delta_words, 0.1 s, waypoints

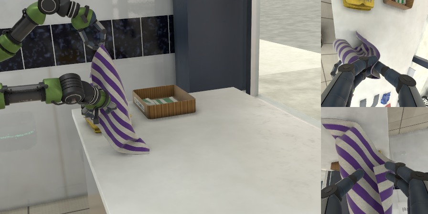R -243 450 1389, -10 61 78, -99 -1 -13, 40, tips 0 -29 145, 12 28 147, -12 28 146. L -237 232 1507, 42 90 12, 86 -44 28, 0, tips 0 7 145, 12 -3 146, -12 -5 147. Base. Camera 644, -2 30 95, 100 5 0

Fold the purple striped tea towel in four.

R right 0 close 1t500500500i500500500m500500500 L left 5 away 27 ccw 2t500477487i500519490m500519490
